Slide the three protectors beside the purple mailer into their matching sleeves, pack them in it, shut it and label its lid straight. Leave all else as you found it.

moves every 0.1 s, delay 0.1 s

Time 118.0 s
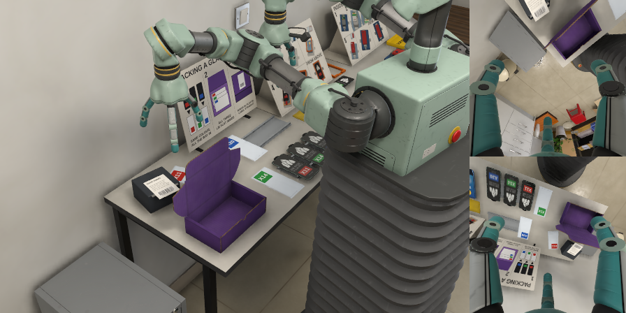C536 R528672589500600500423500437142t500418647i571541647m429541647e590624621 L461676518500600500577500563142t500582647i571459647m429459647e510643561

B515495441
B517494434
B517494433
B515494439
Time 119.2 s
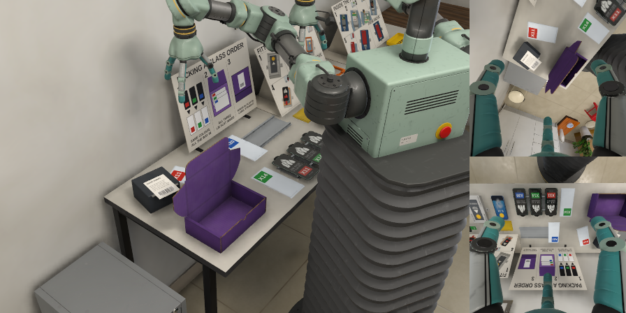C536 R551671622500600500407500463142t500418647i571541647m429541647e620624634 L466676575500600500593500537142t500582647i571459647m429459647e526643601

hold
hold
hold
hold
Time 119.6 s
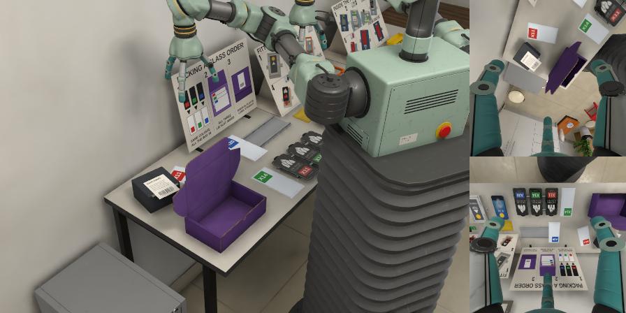C536 R551672624500600500407500463142t500418647i571541647m429541647e620624634 L466676576500600500593500537142t500582647i571459647m429459647e526643601

hold
hold
hold
R505522496500493500500t500508500i493496500m507496500
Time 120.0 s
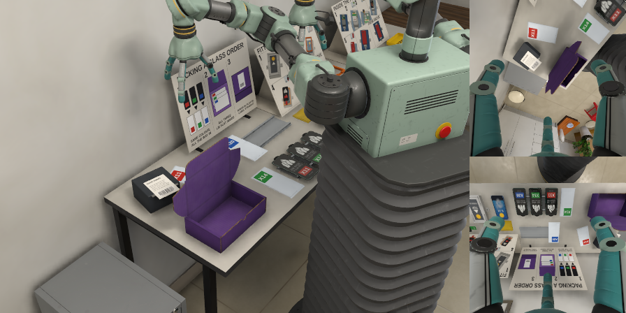C536 R551672623500600500407500463142t500418647i571541647m429541647e620624634 L466676575500600500593500537142t500582647i571459647m429459647e526643601

R507545492500485500500t500512500i490494500m510494500
R509565489500479500500t500511500i490494500m510494500
R509568489500478500500t500509499i491495499m509495499
R509569489500478500500t500506500i491495500m509495500
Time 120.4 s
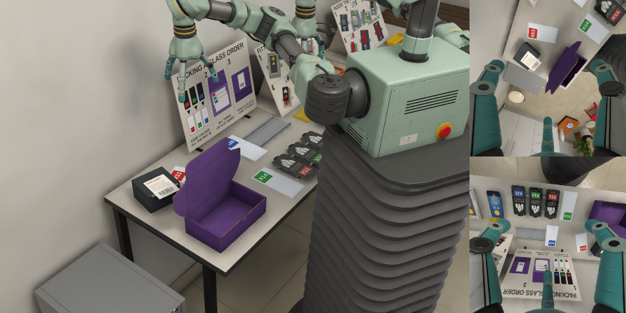C536 R552684621500600500413500451126t500429647i561535647m439535647e621631637 L466676575500600500593500537142t500582647i571459647m429459647e526643601

R509569489500477500500t500505500i491495500m509495500
R509569488500477501500t500505500i496498500m504498500
R509568488500478501500t500507500i496498500m504498500
R509568488500478500500t500498500i497498500m503498500
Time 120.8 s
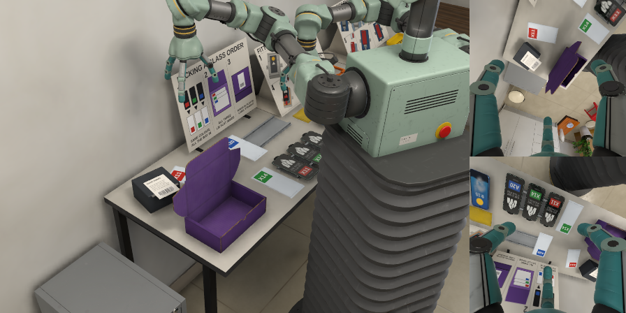C536 R555708618500600500429500429107t500436647i552530647m448530647e621647640 L466676575500600500593500537142t500582647i571459647m429459647e526643601

R509568489500478500500t500502501i491495500m509495500
R508568489500478500500t500502500i499500500m501500500
R509568489500478501500t500503500i498499500m502499500
R509568489500478501500t500503499i504502500m496502500
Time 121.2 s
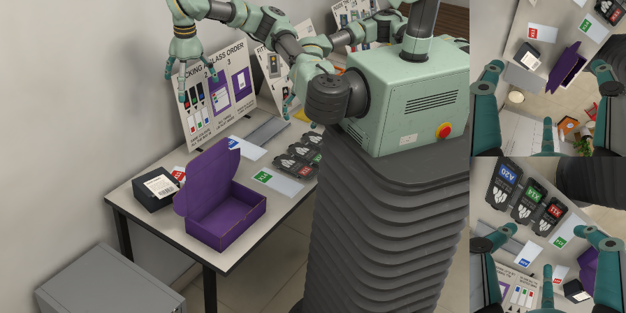C536 R557732614500600500450500413097t500439647i547527647m453527647e622661640 L466676575500600500593500537142t500582647i571459647m429459647e526643601

R509569489500478500500
R508569489500479500500
R508565489500480500500
R506545492500486501500
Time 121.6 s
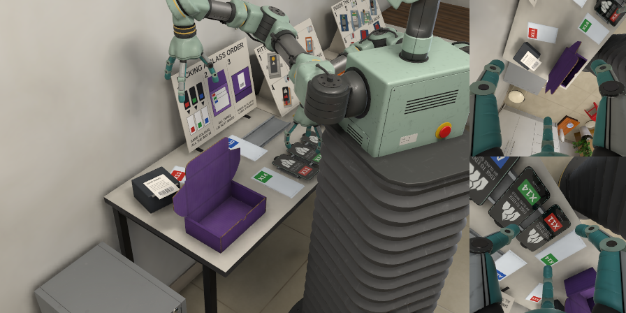C536 R560756611500600500474500403100t500442646i550529647m450529647e621676638 L466676575500600500593500537142t500582647i571459647m429459647e526643601

R504522496
hold
hold
R502499499
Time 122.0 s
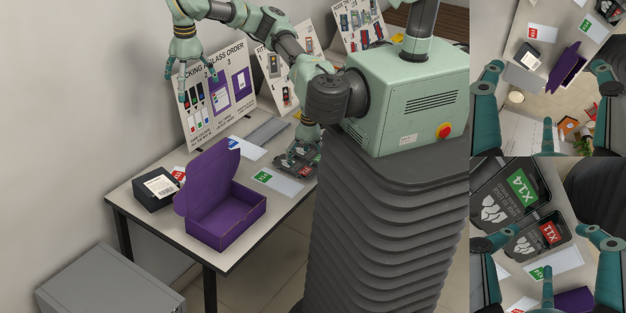C536 R561768609500600500486500401100t500442646i550529647m450529647e621683635 L466676575500600500593500537142t500582647i571459647m429459647e526643601

hold
L501499497
L500500493498500500500
L499501485496499500500
L498501477494499499500
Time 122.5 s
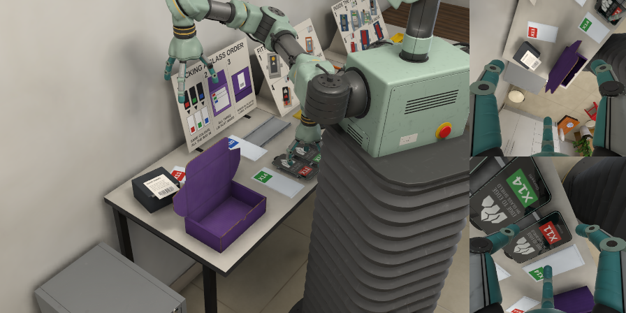C536 R561768609500600500486500401100t500442646i550529647m450529647e622683635 L466677574500600499593500537142t500582647i571459647m429459647e525643601

L497502468492498499500e485514496
L497502459489498498500e481516494
L497502451486498497500e477520492
L499500443484497496500e474523490
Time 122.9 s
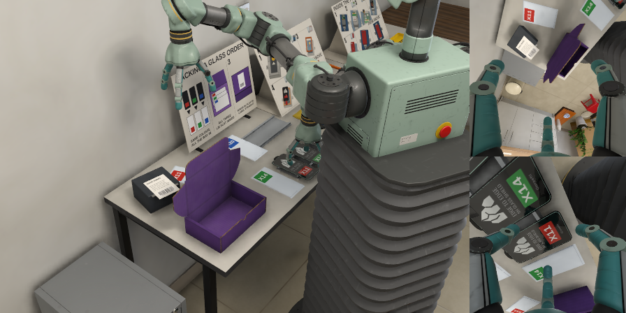C536 R561768609500600500486500401100t500442646i550529647m450529647e622683635 L465678563502599489592502539142t500582647i571459647m429459647e521646600

L502497436482497495500e471524487
L506493430480496493500e468527484
L511490425478495491500e467530481
L517485423477493489500e462533475
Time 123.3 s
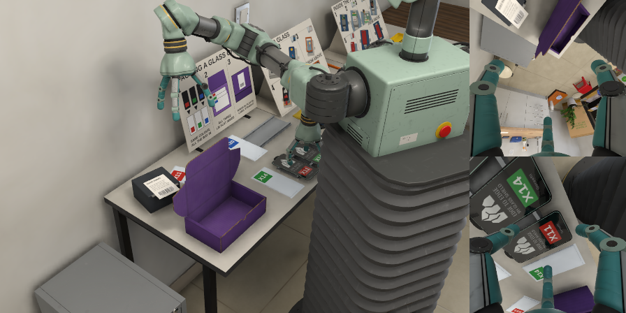C536 R561768609500600500486500401100t500442646i550529647m450529647e622683635 L465677541510594468591505542142t500582647i571459647m429459647e511653595

R501497500 L524476423476492487500e462533471
L531471424476491485500e461536466
L539462429476489483500e461534461
L546456436477487481500e462533457
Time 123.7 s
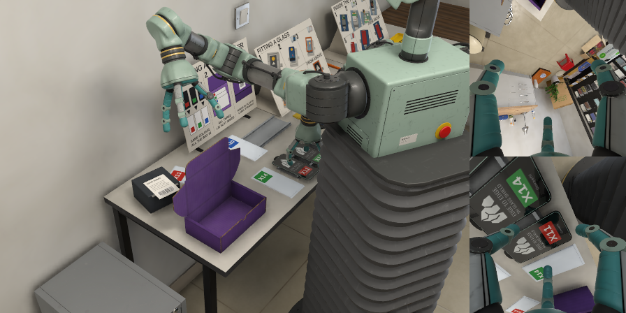C536 R561767609500600500486500401100t500442646i550529647m450529647e622683635 L474669514528580446587503549142t500582647i571459647m429459647e498664586

L553449446478484479500e462532451
L559444459479481478500e464530447
L563442474481478478500e466527442
L565443489485475479500e468524437
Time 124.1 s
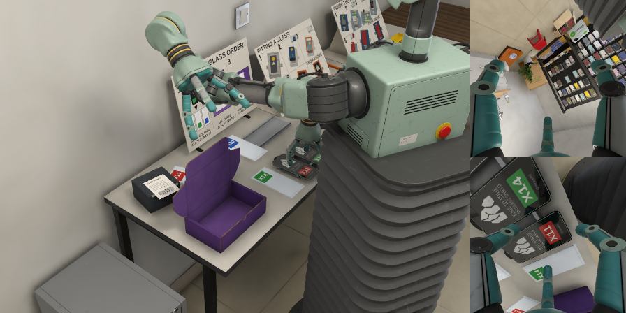C536 R561768609500600500486500401100t500442646i550529647m450529647e622683635 L492652496555554437576497565142t500582647i571459647m429459647e484675569

L563447503489473481500e471518434
L558454514494473484500e473512429
L550462520499474487500e477505428
L542471524504475491500e480499425
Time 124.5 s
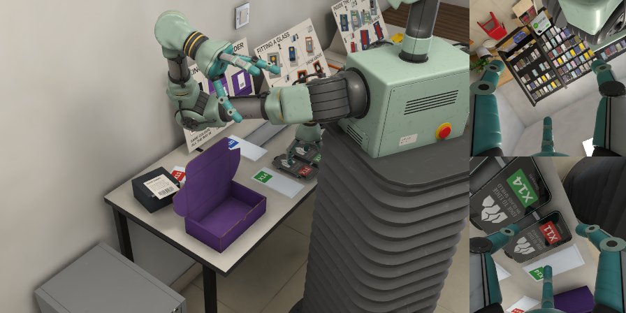C536 R561767609500600500486500401100t500442646i550529647m450529647e622683636 L514634498582533453552492585142t500582647i571459647m429459647e474681546

L536477526507477496500e483490424
L531483529509478500500e487482425
L528488532510480504500e491474428
L524493535511482508500e495466432
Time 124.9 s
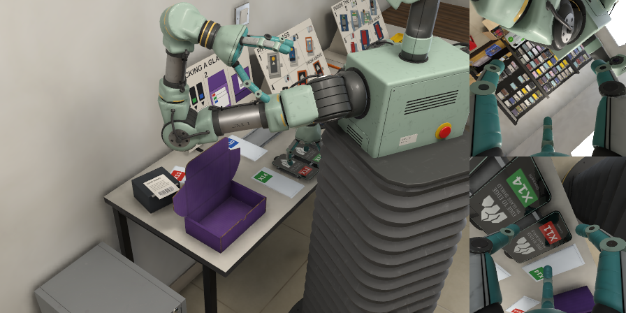C536 R561768609500600500486500401100t500442646i550529647m450529647e622683635 L525626508593531479528483595142t500582647i571459647m429459647e467678520

L520499538511484512500e499460437
L516504539511487516500e503451441
L511509538510490519500e506448450
L507513537508494521500e509442457
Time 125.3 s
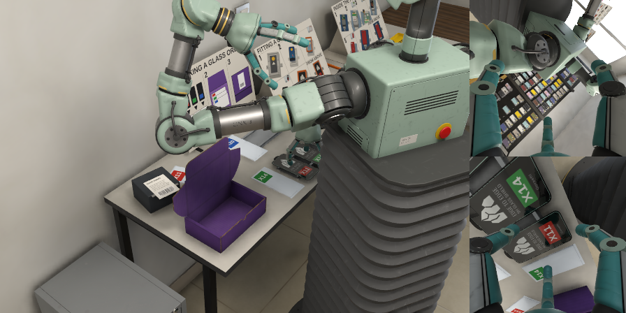C536 R561768609500600500486500401100t500442646i550529647m450529647e622683636 L531627522589546500514474595142t500582647i571459647m429459647e467665497

L503517534507498523500e512439465
L500520531505502524500e515436471
L497523527504505525500e518434481
L494524524502509525500
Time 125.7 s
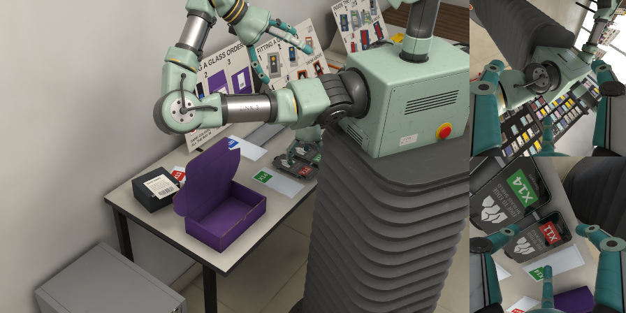C536 R561767609500600500486500401100t500442646i550529647m450529647e622683635 L531634534574567505520471594142t500582647i571459647m429459647e471644484

L491524520500512525500
L489523516498515524500e522436504
L488523512496517523500e524438510
L487522509495519521500e525441515
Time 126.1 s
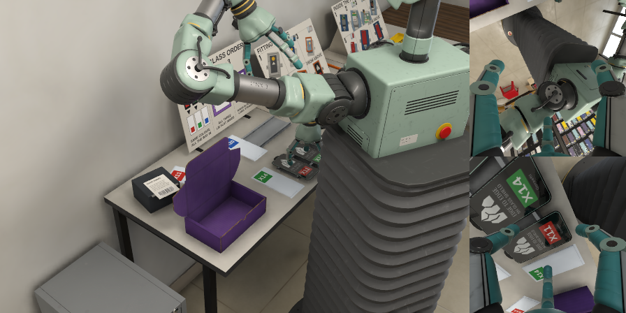C536 R561768609500600500486500401100t500442646i550529647m450529647e622683635 L527643541551586495541481589142t500582647i571459647m429459647e477622481

L486520506493520519500e525446521
L485517504492521517500e524451525
L485515502490521516500e524455529
L486512501489521514500e524459531
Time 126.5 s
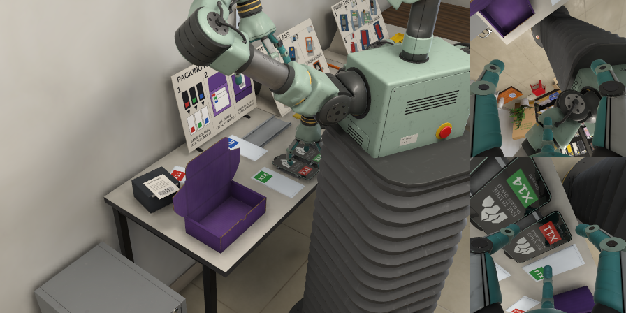C536 R561768609500600500486500401100t500442646i550529647m450529647e622683635 L520650543528593477563500577142t500582647i571459647m429459647e486602487

L487510500489521512500e524463532
L488508500489520509500e523468532
L489506500489519508500e521473532
L490505499489518507500e519477531
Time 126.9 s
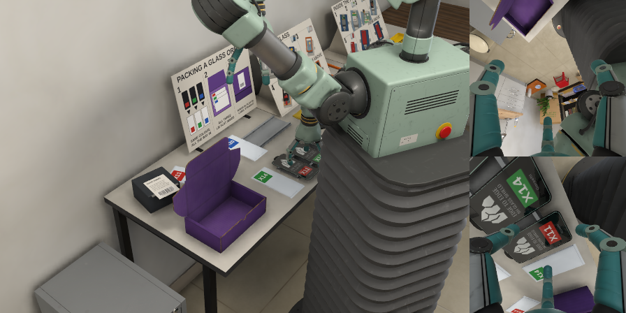C536 R561768609500600500486500401100t500442646i550529647m450529647e622683635 L515654543508591460579519559142t500582647i571459647m429459647e494589497

L491504499489516506500e517481530
L492502499490514504500e516484527
L494501499491512503500e514487524
L495500499493510503500e512490521
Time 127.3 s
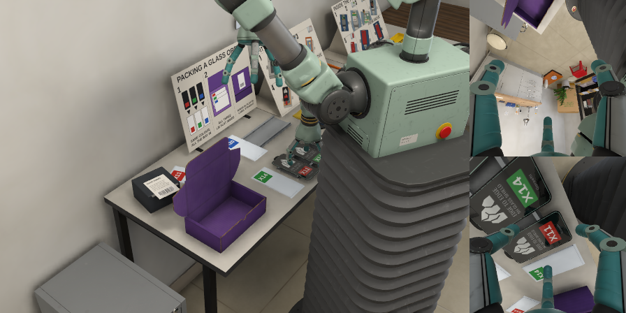C536 R561768609500600500486500401100t500442646i550529647m450529647e622683635 L511656542494585448587530540142t500582647i571459647m429459647e500582507

L497500499494508502500e509492518
L498500499495506502500
L499499499497504501500
hold
